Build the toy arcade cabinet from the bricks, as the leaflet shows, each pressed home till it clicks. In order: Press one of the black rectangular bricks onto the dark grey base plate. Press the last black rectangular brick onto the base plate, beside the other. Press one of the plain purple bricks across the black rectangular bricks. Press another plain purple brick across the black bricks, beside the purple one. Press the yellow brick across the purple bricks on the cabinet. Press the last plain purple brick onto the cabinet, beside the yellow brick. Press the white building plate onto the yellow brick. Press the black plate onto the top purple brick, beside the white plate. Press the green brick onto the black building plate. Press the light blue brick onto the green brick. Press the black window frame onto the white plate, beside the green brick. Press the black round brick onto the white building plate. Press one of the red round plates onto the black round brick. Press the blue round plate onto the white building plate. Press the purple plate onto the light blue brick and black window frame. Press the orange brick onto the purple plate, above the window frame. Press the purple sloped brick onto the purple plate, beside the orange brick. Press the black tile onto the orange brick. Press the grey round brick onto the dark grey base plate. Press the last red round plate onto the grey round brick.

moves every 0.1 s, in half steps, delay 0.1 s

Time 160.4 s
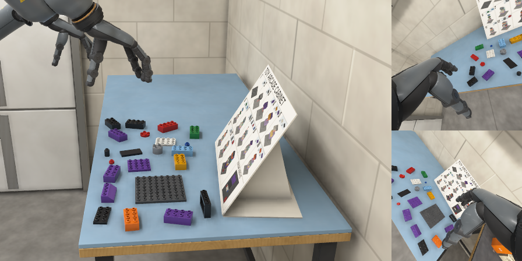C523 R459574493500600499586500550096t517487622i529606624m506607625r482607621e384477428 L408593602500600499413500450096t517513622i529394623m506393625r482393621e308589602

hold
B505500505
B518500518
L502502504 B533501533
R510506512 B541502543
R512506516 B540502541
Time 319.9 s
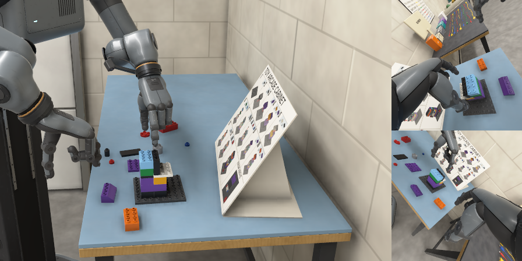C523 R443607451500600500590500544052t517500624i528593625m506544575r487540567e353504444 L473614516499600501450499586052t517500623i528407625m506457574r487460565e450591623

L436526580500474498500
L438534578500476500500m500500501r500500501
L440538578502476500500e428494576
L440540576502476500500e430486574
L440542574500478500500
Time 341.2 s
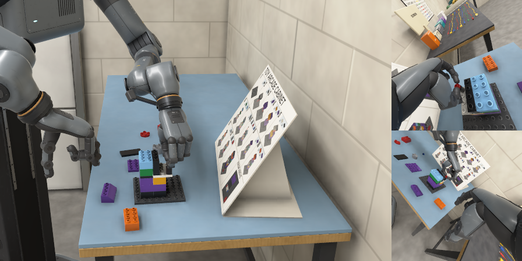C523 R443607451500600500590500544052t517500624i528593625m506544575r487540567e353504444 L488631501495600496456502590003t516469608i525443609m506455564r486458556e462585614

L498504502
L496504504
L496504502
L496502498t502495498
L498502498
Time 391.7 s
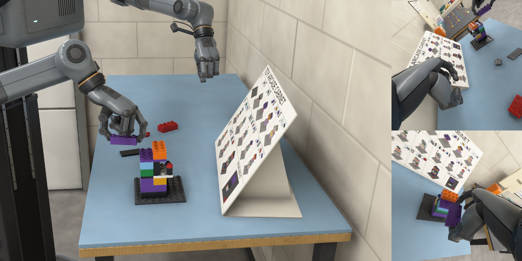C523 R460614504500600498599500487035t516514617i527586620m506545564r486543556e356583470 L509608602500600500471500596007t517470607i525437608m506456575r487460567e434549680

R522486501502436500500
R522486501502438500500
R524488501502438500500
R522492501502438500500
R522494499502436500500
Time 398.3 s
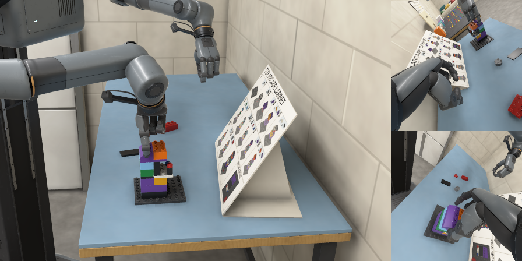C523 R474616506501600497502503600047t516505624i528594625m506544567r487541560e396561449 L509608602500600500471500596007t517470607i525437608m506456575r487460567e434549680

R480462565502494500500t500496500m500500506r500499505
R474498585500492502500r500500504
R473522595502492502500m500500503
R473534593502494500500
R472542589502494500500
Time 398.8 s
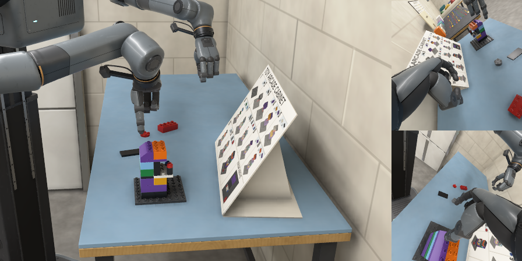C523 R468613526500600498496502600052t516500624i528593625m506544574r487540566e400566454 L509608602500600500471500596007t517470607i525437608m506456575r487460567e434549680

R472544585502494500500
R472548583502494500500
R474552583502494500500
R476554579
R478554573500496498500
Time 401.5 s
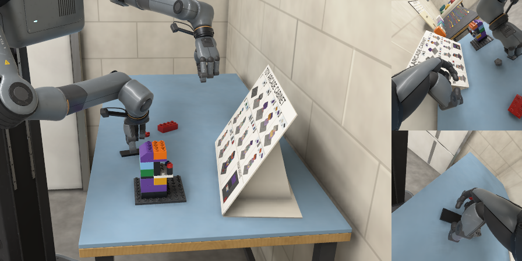C523 R455652566500600500485500599012t518527607i526566607m506544572r487540565e406584478 L509608602500600500471500596007t517470607i525437608m506456575r487460567e434549680

R500518500r500500502
R500512500502500498500
R500508500
hold
hold
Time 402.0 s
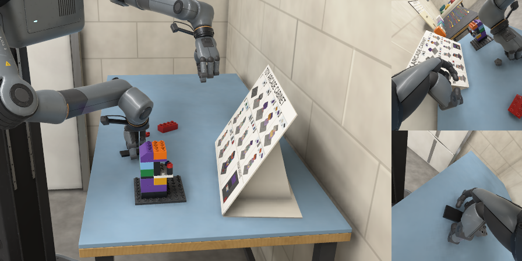C523 R455656566500600501485499599026t517517608i527576609m506544575r487540567e405585479 L509608602500600500471500596007t517470607i525437608m506456575r487460567e434549680

R500502500t500503500i500497500
Rt500505500i499495500
R500504498
Rt500503500i500495500
Rt500502500i500495500
Rt500502500i500495500
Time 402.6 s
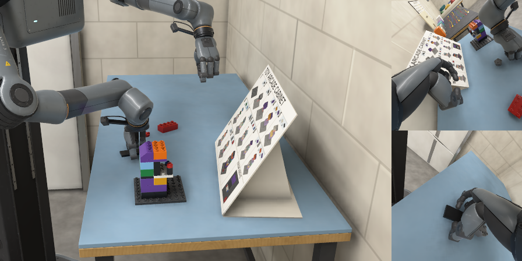C523 R455656566500600501485499599019t517521607i526570609m506544575r487540567e405585479 L509608602500600500471500596007t517470607i525437608m506456575r487460567e434549680

Rt500503500i500496500
Rt500501500i500500501
Rt501507498i500493497m500500498r500500498
Rt502516495i499485492m500500497r500500497
Rt503522492i499479488m500500497r500500497
Rm500500497r500500497
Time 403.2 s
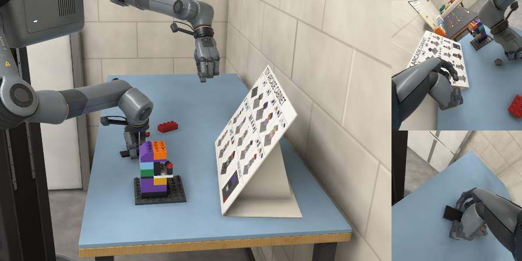C523 R456656565500600501485500599014t517524607i526566608m506544572r487540564e405585479 L509608602500600500471500596007t517470607i525437608m506456575r487460567e434549680

R498498500500502500500t503524490i498477487m500500497r500500497
R500472498500506500500m500500497r500500497
R504444492500514500500m500500497r500500497
R511424474500534500500
R517416454500552500500m500500497r500501497
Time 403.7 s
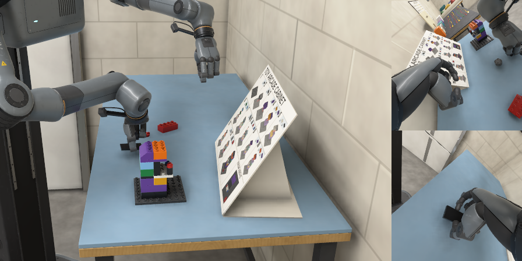C523 R457645563500600500499500600014t516524608i526565609m506544568r487540560e401584474 L509608602500600500471500596007t517470607i525437608m506456575r487460567e434549680

R524422437500560500500
R530430427500564500500m500500497r500501498e433500472
R532440421502562502500e435502480
R534446419500562502500
R536450417500562500500t505524488m500501499r500501499
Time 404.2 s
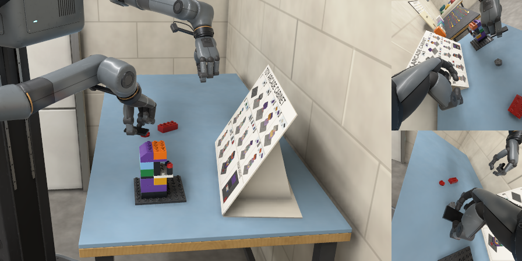C523 R465627543500600501554500584014t516524609i526565609m506544564r487542557e384583466 L509608602500600500471500596007t517470607i525437608m506456575r487460567e434549680

R536454415500564500500
R536462413498562500500
R536466415498562500500
R534474419500562500500
R534480423500560500500
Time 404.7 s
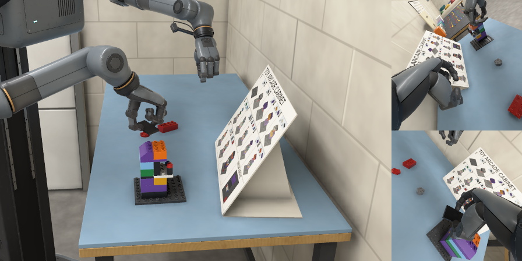C523 R474616520500600501592500539014t516525609i526566609m506545564r486542556e376585467 L509608602500600500471500596007t517470607i525437608m506456575r487460567e434549680

R528490433498554500500
R522498443498548500500
R517506458500540500500
R513512472500532500500
R508516484498524500500
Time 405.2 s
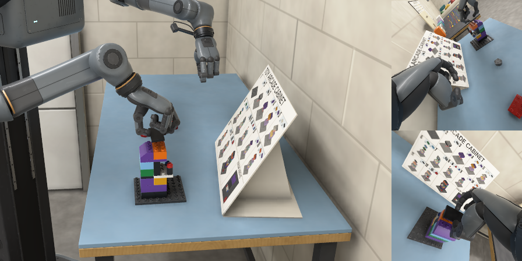C523 R480616506500600501600500498014t516525609i526566609m506545564r486542556e375588473 L509608602500600500471500596007t517470607i525437608m506456575r487460567e434549680

R504514492498514500500
R502508496498506500500
hold
hold
hold
hold
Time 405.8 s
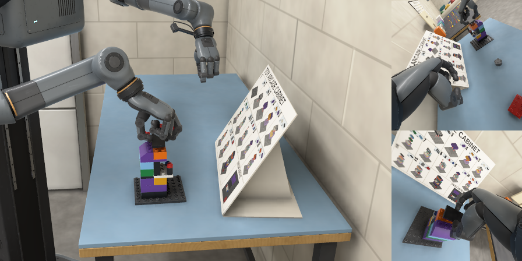C523 R481618505500600500600500491014t516525609i526566609m506545564r486542556e375589474 L509608602500600500471500596007t517470607i525437608m506456575r487460567e434549680

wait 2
R502500502496496504500
R502502506492492508500
R504510506492494508500
R506514506492498508500
R502512504
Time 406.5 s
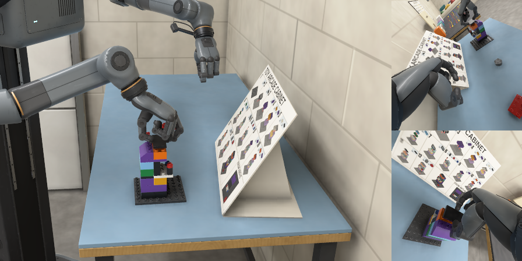C523 R481620506494600494600506495014t516525609i526566609m506545564r486542556e380589474 L509608602500600500471500596007t517470607i525437608m506456575r487460567e434549680

R500508502498500502500
R498508500
R500508500
R500508500
hold
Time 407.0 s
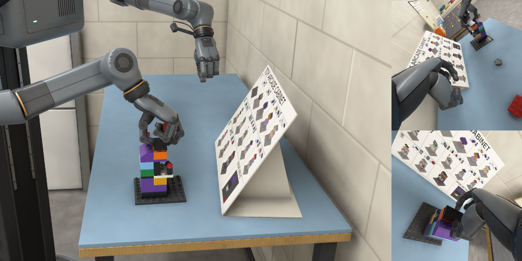C523 R481621506493600493600506495014t516525608i526566609m506545564r486542556e380589475 L509607602501600500471500596007t517470607i525437608m506456575r487460567e434549680

L502500500
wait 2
R500506500
R498504500500498500500
hold
R496504498
hold
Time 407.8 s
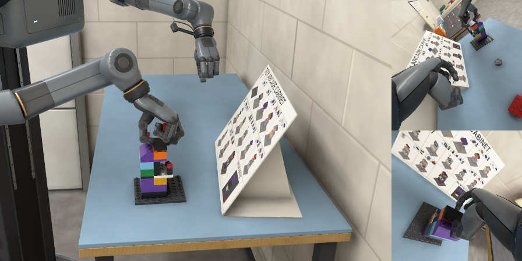C523 R481621506493600493600506496014t516525608i526566609m506545564r486542556e380589474 L509607602500600500471500596007t517470607i525437608m506456575r487460567e434549680

R498504496
R502504496
hold
hold
R500504500
R500508500
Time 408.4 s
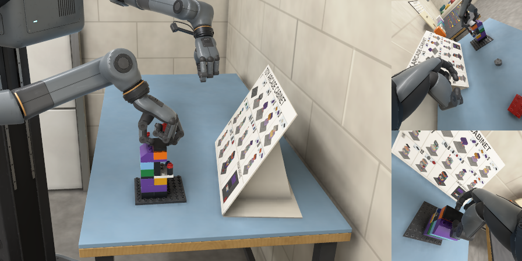C523 R481621506493600493600506496014t516525608i526566609m506545564r486542556e380589474 L509607602500600500471500596007t517470607i525437608m506456575r487460567e434549680

R500512500500502502500 L500500498
R500516500
R500520500
R500522500t506524488
R500526500502500504500 L504502500
hold
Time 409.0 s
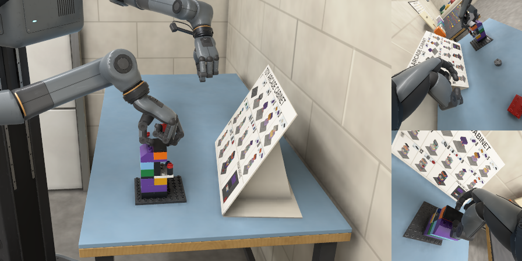C523 R481622506493600493600506495014t516525608i526566609m506545564r486542556e380589475 L509607602501600500471501596007t517470607i525437608m506456575r487460567e434549680

Rt504523489
hold
hold
R498510498508500494500t502513495i499488494
R496500496514498486500t501500500i500499500
R498498498510498488500t500499500i500501500
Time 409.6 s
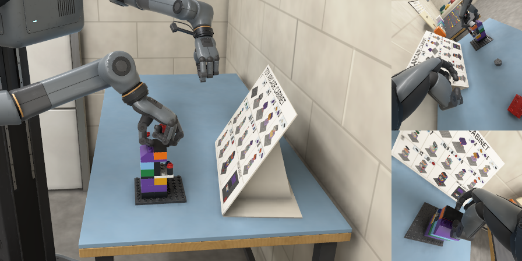C523 R481622506498600499600502496014t516525608i526566610m506545564r486542556e376589474 L509608602500600500471500596007t517470607i525437608m506456575r487460567e434549680

R498498498t500497500i500502499
R498494498t500497500i500503500
R500488498t500496500i500503500 L500500500
R500484500t501495500i501506500m500499504r500499504
R500484500t501497500m500499507r500498506
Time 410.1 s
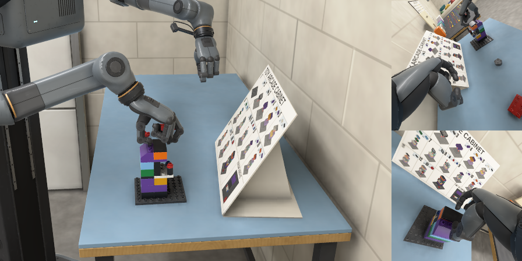C523 R481619506500600500600500496021t516520608i526571609m506544565r487542557e375589474 L509607602500600500471500596007t517470607i525437608m506456575r487460567e434549680

Rm500499507r500498507
R500498500m500500506r500499506
Rm500500504
Rm500500503
Rt501503500i500497500r500500502
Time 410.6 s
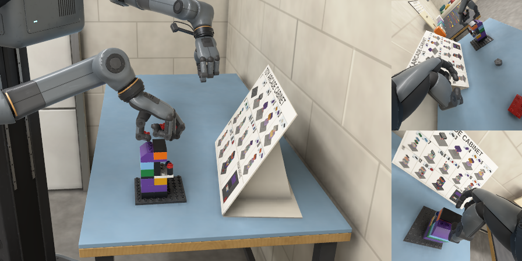C523 R481618506500600500600500496024t517519608i526574609m506543574r487540566e375589474 L509607602500600500471500596007t517470607i525437608m506456575r487460567e434549680

R500500504t501505500i500495500r500500501
R498500506i499495500
Rt500503500i500495500
Ri500495500
Rt500502500i500495500
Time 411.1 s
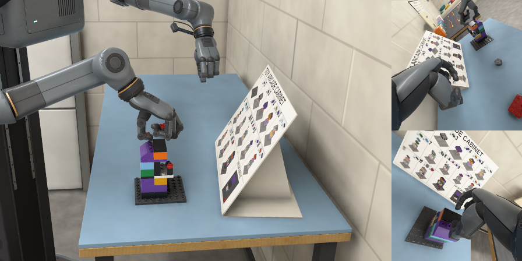C523 R481618507500600500600500496015t518524608i526567609m506543574r487540567e375589474 L509607602500600500471500596007t517470607i525437608m506456575r487460567e434549680

Rt500502500i500495500
R500504500t500503500i500495500
R500506500t500504500i500495500
R500506500t500504500i500495500
R500508500t500504500i500495500
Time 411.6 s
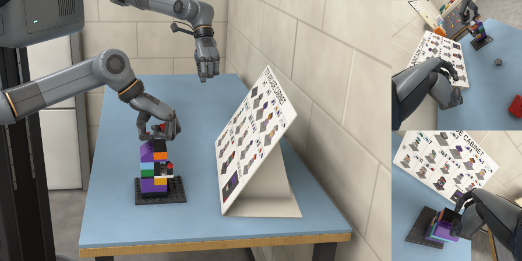C523 R481619507500600500600500496006t518528608i525559609m506543574r487540567e375589474 L509607602500600500471500596007t517470607i525437608m506456575r487460567e434549680

R500512500t500503500i500495500
R500514500t500503500i500495500
R500516500t500504499i500495499
R498522500t500504500i500496500
R498530498
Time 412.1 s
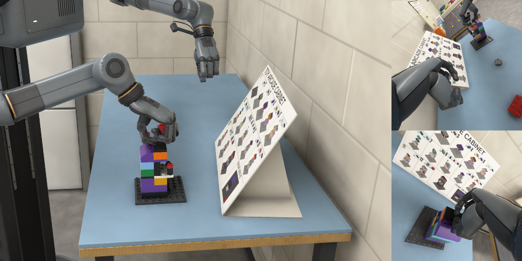C523 R481621507501600500600499496000t518535606i524550607m506543574r487540567e374589475 L509607602501600500471501596007t517470607i525437608m506456575r487460567e434549680

R500534498t500503501
R498534498
R498534498
Rt500502503
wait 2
R498508496t499494503i501514502 L485510480500486502500t500506500i501494500
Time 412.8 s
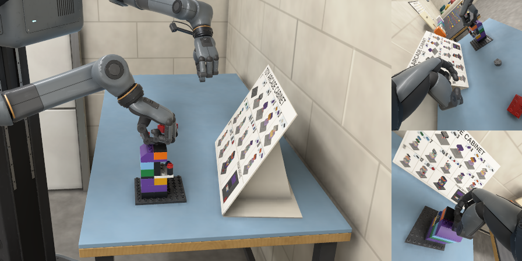C523 R481621507502600501600498496000t518537605i524549607m506543574r487540567e374590475 L508607603501600500471501596007t517470607i525437608m506456575r487460567e434549680

R500484496t500490503i502519502 L465522461500470502500t500510501i501489500
R502472496t499488503i502519502 L453538449502456500500t500512501i501485502e456540493
R498466498500502498500t500494501i501507501 L440552446500446498500t500511502e437578474
R492466488500512500500t500500499i500498500 L438560446498440496500t500507501e417608450
R489462470500524500500t500502499i499495500 L442564446498438496500
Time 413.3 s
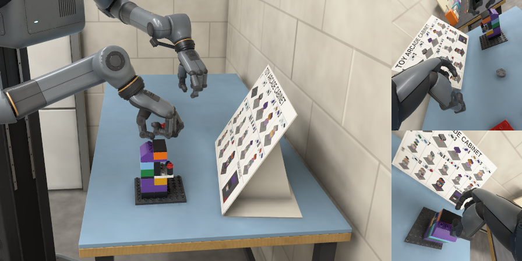C523 R480615506500600500600500492011t517527608i526567609m506543574r487540567e376590474 L495619590500600500434500575030t517485609i527421610m506456575r487460567e420565674

R486468438500538500500 L444570444500438498500
R481478408500546500500i500498500e476496497 L446570445500438500500
R477486397500546500500e474492493 L449560447500444500500
R475490395500542500500 L449550451502452498500
R475492395500540500500 L455538459502462498500
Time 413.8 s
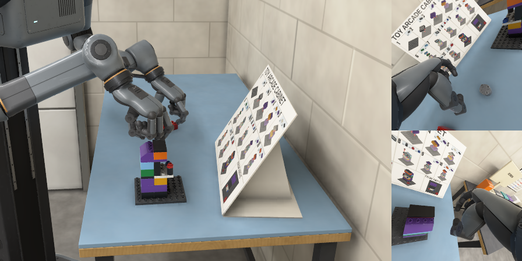C523 R475609482501600501589500454007t517529607i525563609m506543574r487540567e369589474 L481636575500600500405500530031t517486609i527421610m506456575r487460567e395586647

R477494399498538502500 L463526467500472500500
R479496399498538502500 L473514477500482500500
R481498400498534500500 L484508484500488500500
R479500411498528500500 L492504492
R482500420500524500500e494492488
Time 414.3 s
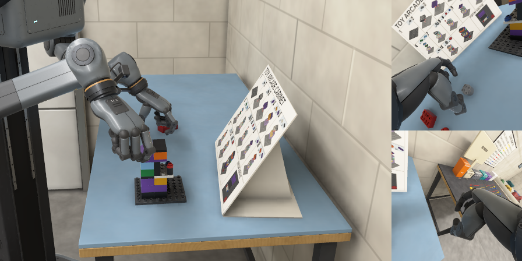C523 R469608455500600501569500428007t517529607i525563609m506543574r487540567e366588473 L474639569500600500401500513031t517486609i527421610m506456575r487460567e387587637

R484498434500520500500
R489498448498514500500 L500500500
R493500464498510500500
R495500476500506500500
R498500488500504500500
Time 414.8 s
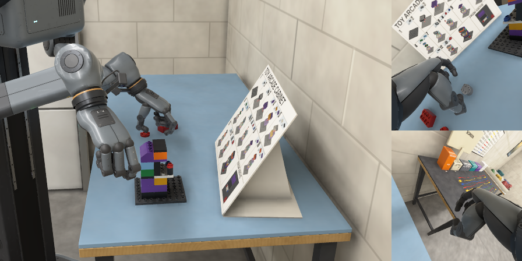C523 R466607442501600501560500420007t517529607i525563609m506543574r487540567e365586471 L474639569500600500401500514031t517486609i527421610m506456575r487460567e387587637

R498500496
hold
hold
L502512500
L504526500500502500500
L504534500
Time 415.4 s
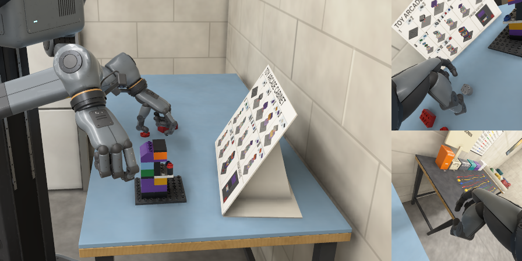C523 R466607441501600501559500419007t517529607i525563609m506543574r487540567e365586471 L474641569500600500401500514031t517486609i527421610m506456575r487460567e387588637

L502538500
L500536500
L500528500
L500522498502500500500
L500518500
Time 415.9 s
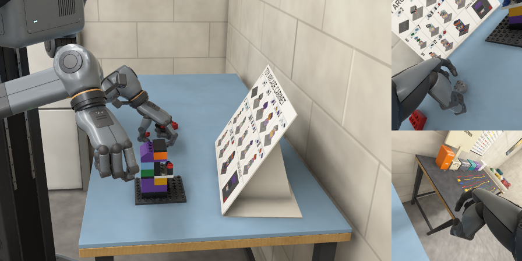C523 R466607441501600501559500419007t517529607i525563609m506543574r487540567e365586471 L475650569500600500401500515031t517486609i527421610m506456575r487460567e388588636

L500514500
L500508500
L500504500
hold
hold
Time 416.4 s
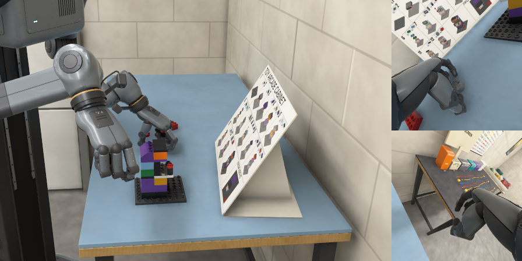C523 R466607441501600501559500419007t517529607i525563609m506543574r487540567e365586471 L475653569500600501401500515031t517486609i527421610m506456575r487460567e389589636

hold
Lt500495499i500505499
hold
Lt500496499
Lt500497499i500504499
Lt500496499i500506499
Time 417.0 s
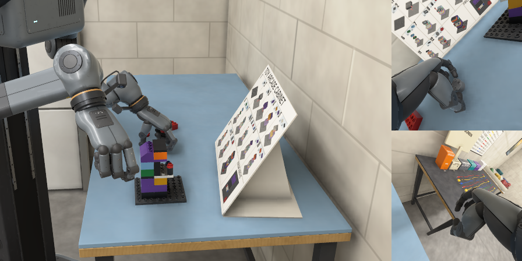C523 R466607441501600501559500419007t517529607i525563609m506543574r487540567e365586471 L475653569500600501401500514024t517481608i526426609m506456575r487460567e389589636

hold
Lt500497500i500505500
Lt500498500i500505500
Lt500498500i500505500
Lt500500499i500502499
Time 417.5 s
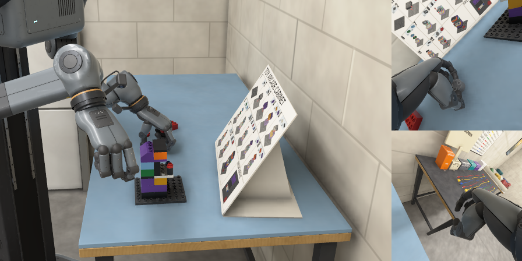C523 R466607441501600501559500419007t517529607i525563609m506543574r487540567e365586471 L475653569500600501401500515017t517478608i526434609m506456575r487460567e389589636

Lt501494498i500506497m500500497r500500497
Lt501489497i499510495
Lt501488497i499511495m500500497r500500497
Lt501487496i499514494m500500497r500500497
Lt502487496m500500497r500500497
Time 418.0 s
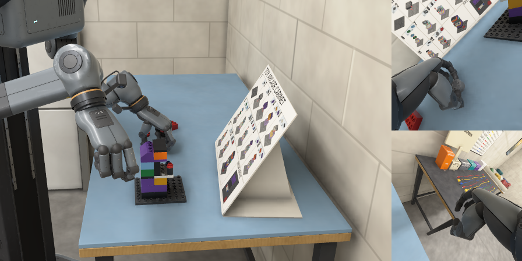C523 R466607441501600501559500419007t517529607i525563609m506543574r487540567e365586471 L475653569500600501401500514014t516475607i526434609m506456571r487460563e389589636

Lt502489497i499513495m500500497r500500497
Lt502494498i499509496m500500497r500500497
L502488496t502495499i499508497m500500497
L504468488500502500500m500500497r500499497
L513458464498506500500m500500497
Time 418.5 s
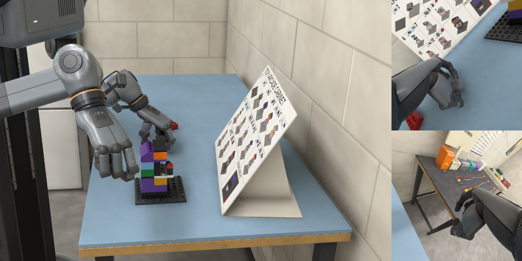C523 R466607441501600501559500419007t517529607i525563609m506543574r487540567e365586471 L475650568500600501401500515014t517475608i526434610m506456566r487459559e389589635

L522462435498508500500e555526480
L530472417500510500500m500499498r500499499e585534478
L533484409500510500500t501494498i499509496e599532471
L535492409500510500500t502492497i499510495r500498499e593526459
L534498413500510500500t502491496i499512494e589518457
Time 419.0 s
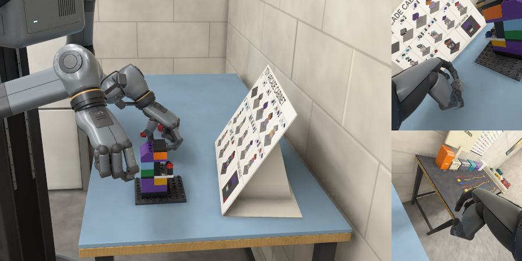C523 R466607441500600501559500419007t517529607i525563609m506543574r487540567e365586471 L483643546501600500403500524015t517475608i526434609m506455563r486458557e410596627

L528504419500508500500t502489496i499513494e587510462
L524508431500506500500t502488496i499514493e579504468
L520510443498506500500t502487496i499515493e561500474
L517512456498506500500e551496481
L511514470498506500500e540496489
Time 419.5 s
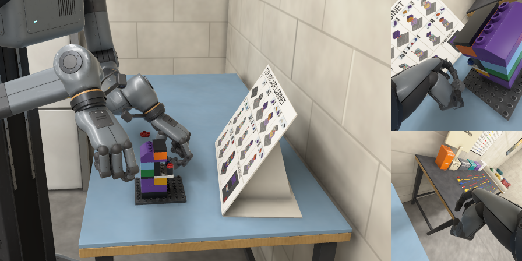C523 R466607441500600501559500419007t517529607i525563609m506543574r487540567e365586471 L489645528501600501405500530014t516475608i526434610m506455563r486457556e430597618

L508512484e522498493
L502508492
L500504496
hold
hold
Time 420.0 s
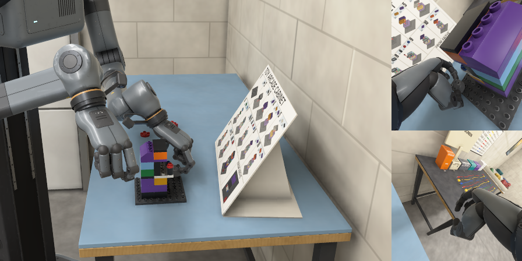C523 R466607441501600501559500419007t517529607i525563609m506543574r487540567e365587471 L490648525501600500405501532014t516475608i526434610m506455563r486457556e432597617

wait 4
L502504498
L504508496502498500500
L504508496
L502508498500500500500
L500510500
